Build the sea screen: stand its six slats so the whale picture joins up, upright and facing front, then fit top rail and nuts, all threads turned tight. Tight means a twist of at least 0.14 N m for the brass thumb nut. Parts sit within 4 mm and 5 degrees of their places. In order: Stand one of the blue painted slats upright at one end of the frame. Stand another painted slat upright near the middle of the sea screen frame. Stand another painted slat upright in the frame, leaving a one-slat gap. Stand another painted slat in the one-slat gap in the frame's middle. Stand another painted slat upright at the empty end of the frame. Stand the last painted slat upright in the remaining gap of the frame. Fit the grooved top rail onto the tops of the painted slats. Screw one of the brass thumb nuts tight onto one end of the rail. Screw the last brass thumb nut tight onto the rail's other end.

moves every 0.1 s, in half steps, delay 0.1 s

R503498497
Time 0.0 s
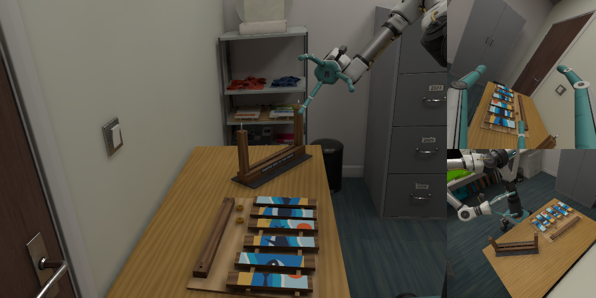C522 R565564518457507410410496543175t500404700i583548700m417548700e671506580

B499504500
B495514500
R502496494 B491529500
B487542500
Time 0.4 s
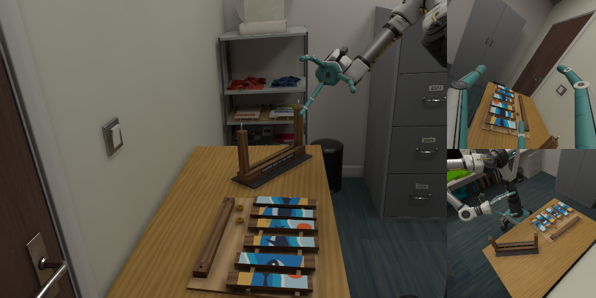C522 R566565516457506410410497543175t500404700i583548700m417548700e672506578

B484551500
B482556501
B482556501
B483551500
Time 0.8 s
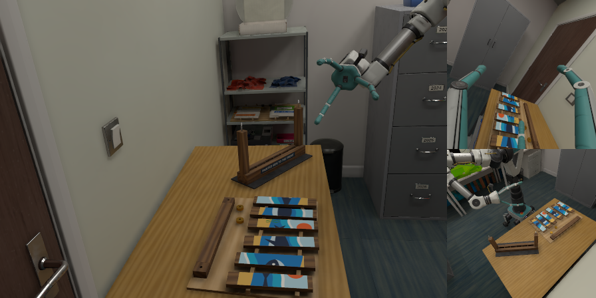C522 R573564491457507410410496543175t500404700i583548700m417548700e679506557

B485543500
B488533500
B493521500
hold
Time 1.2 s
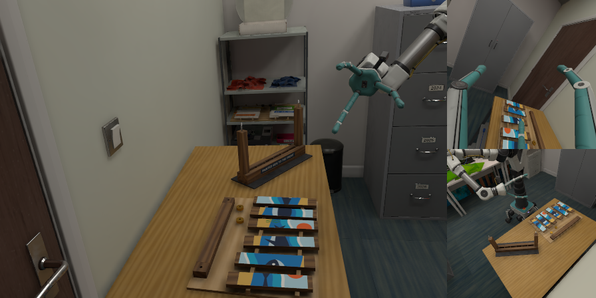C522 R579564472457507410410496543175t500404700i583548700m417548700e685506537

hold
hold
hold
hold
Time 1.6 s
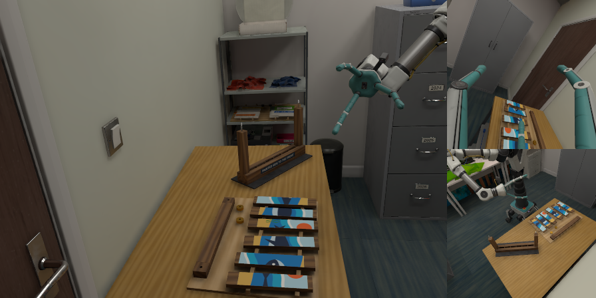C522 R579564475457506410410497543175t500404700i583548700m417548700e685507536

hold
hold
hold
hold
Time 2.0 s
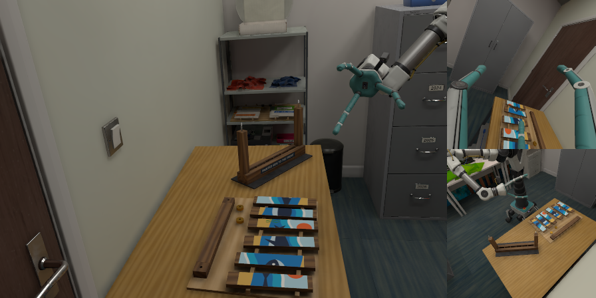C522 R579564473457507410410496543175t500404700i583548700m417548700e685506535

hold
hold
hold
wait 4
R503492497e489484500
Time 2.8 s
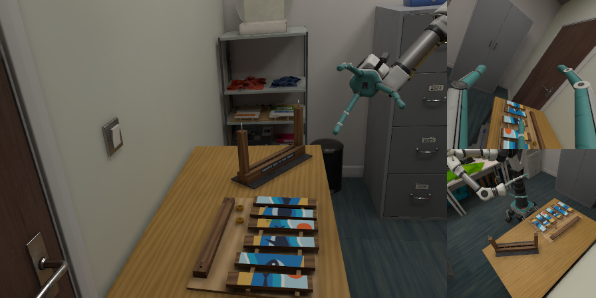C522 R579564473457507410410497543175t500404700i583548700m417548700e686506535

R503476497e473446498
R503456497e461412496
R503440497501500503500e457394495
R503434497e460392494
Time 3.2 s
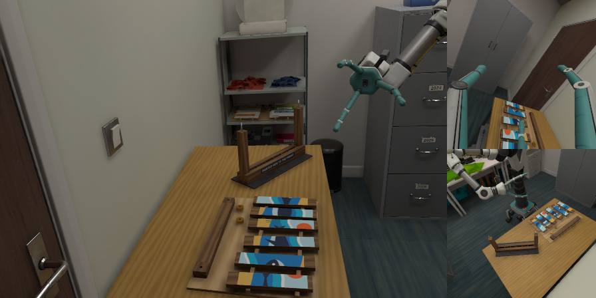C522 R579561473457507410410497543175t500404700i583548700m417548700e683499535

R501438496e461402496
R501450496500500500500e461418501
R499470497e461440501
R501486498501500498500
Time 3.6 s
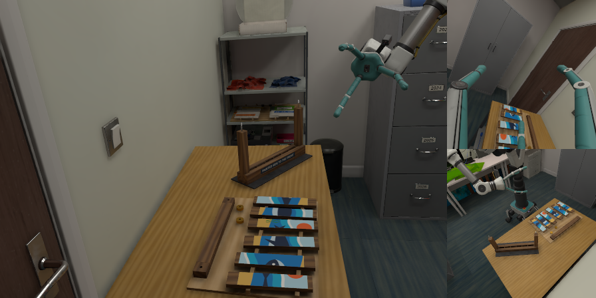C522 R580551473457507410410496543175t500404700i583548700m417548700e677483534

hold
R501496498
hold
hold
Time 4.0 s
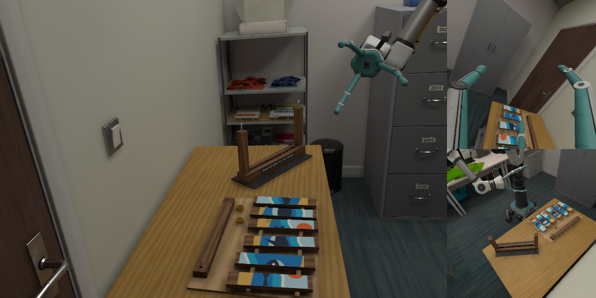C522 R579550473457507410410496543175t500404700i583548700m417548700e674478534

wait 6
R500498496501500503500
R496500494504498506500t500503500i498499500m502499500
R490504492507496509500t500508500i493496500m507496500
R482508491512494513500t500512500i490494500m510494500
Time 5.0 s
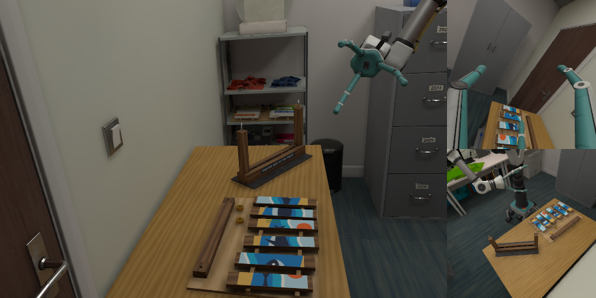C522 R579550473457507410410495542175t500405700i583548700m417548700e674478534

R473514486519492518500t500511500i490495500m510495500
R466518481526488522500t500511500i491495500m509495500
R461520479530486528500t500511500i491495500m509495500
R455524477533486532500t500511500i491494500m509494500
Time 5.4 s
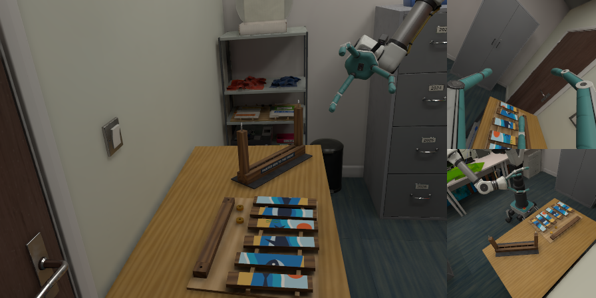C522 R575553471460512409409484538148t500420700i570540700m431540700e672482536

R453524476535484532500t500511500i491494500m509494500
R451526476537484533500t500511500i490494500m510494500
R452524474535484532500t500511500i490495500m510495500
R451524476534486534500t500511500i490495500m510495500
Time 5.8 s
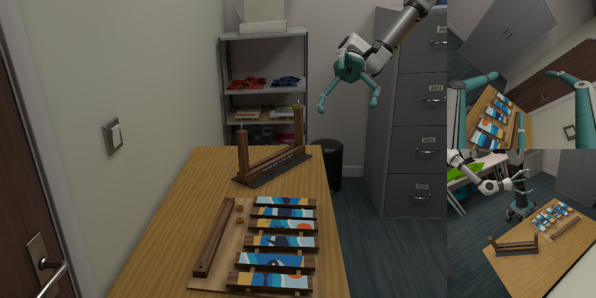C522 R568558468466522409411462524118t500435700i557533700m443533700e668488538

R453524476534486534500t500511500i490494500m510494500
R453526476536484535500t500511500i490494500m510494500
R452524474536484535500t500512500i490494500m510494500
R452526474537484533500t500512500i490494500m510494500
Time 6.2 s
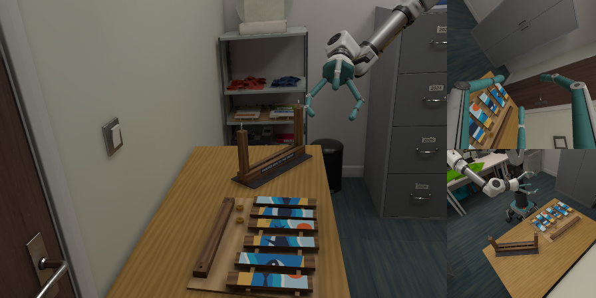C522 R561563464469533411418443508089t500450700i544525700m456525700e663495541

R453526472537484533500t500505500i490494500m510494500
R455526473537484533500t500511498i486492498m514492498
R455526473534484534500t500503500i499499500m501499500
R455524473534484534500t500506499i494496499m506496499e472596511
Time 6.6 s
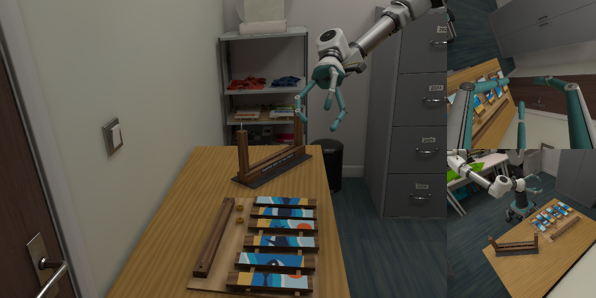C522 R553568460470545416430430488059t500463699i530517699m470517699e657504542

R458522474532484533500t500498501i503502501m497502501e481650506
R456522480531488531500e478674496
R455526483533488532500e471662487
R450528479535488532500
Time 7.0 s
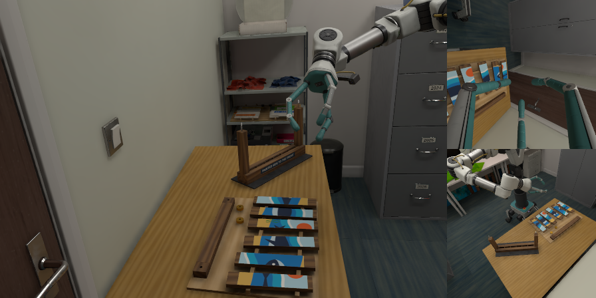C522 R546573456468553422446422469057t500465700i530517700m470517700e653523543

R450530473537486533500
R451528471537484533500
R453526472537484533500
R455526471537484533500
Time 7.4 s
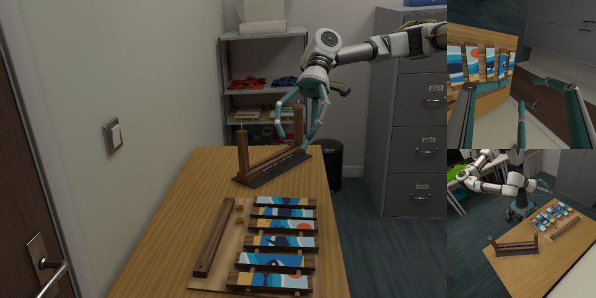C522 R538579454463561430463421451059t500464700i531518700m469518700e646541540

R457526471536482530500
R459524472536480528500
R460522475535476526500
R463520473534472523500
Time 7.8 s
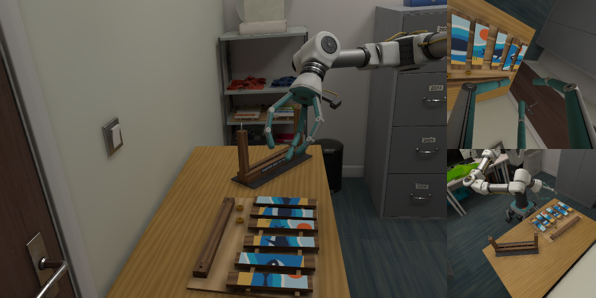C522 R531584450459567439482428433059t500464700i531518700m469518700e638548537

R467516475534470519500
R469514476533468514500
R470512476534466513500
R470512476534464511500
